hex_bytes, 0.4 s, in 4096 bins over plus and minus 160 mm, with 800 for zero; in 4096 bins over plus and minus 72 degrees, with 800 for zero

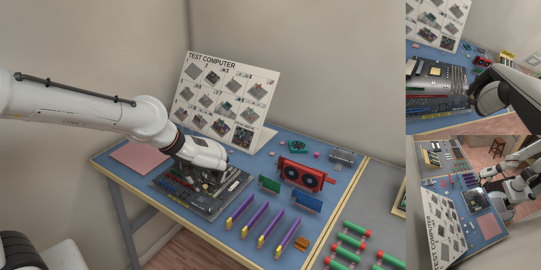R -17 569 602, 0 100 3, 93 -1 36, 7, tips 21 52 176, 34 80 178, 9 80 178, -14 61 79, -31 59 72. Base. Camera 667, -2 56 83, 100 4 0

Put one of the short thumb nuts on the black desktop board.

6FB7F596D8017FD868FFF800800800800800800800800800800800800800800800800800800
